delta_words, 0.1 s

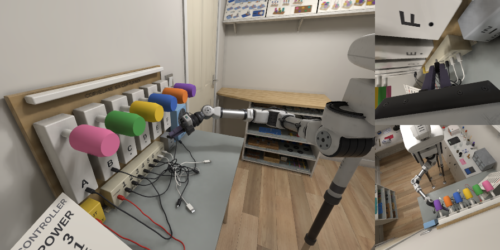R -91 417 756, -84 39 -38, 20 87 46, 12. Base. Camera 1391, -1 43 90, 100 2 0

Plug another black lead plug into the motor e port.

R left 9 up 11 near 5 tipaway 0 close 12 B500500500
